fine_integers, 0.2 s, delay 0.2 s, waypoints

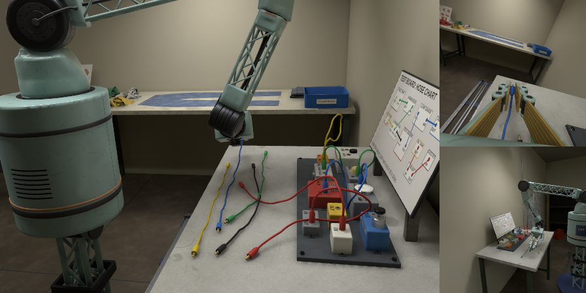R 496 -434 84, 90 -1 -43, 4 -99 12, 12. Base. Camera -886 -612 501, 93 18 -31, 17 -98 -5
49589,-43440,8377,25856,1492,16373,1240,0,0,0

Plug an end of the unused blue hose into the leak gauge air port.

43853,-45462,12377,24840,6251,15872,40,46,17,-2
